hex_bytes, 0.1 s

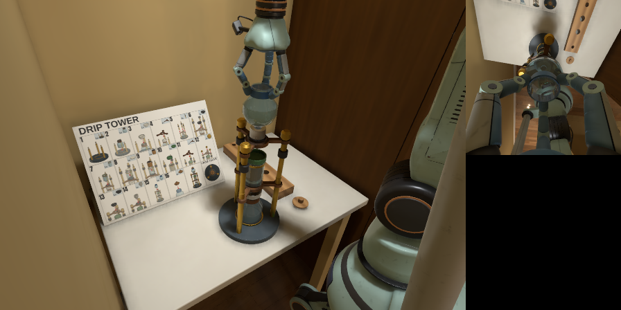R 75 229 605, 0 100 0, 97 0 23, 47, tips 0 -31 146, 28 16 146, -26 15 146. Base. Camera 659, 2 56 83, 100 -4 0

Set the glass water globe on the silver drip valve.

800800823800800800C63800800800800800800800800800800800800
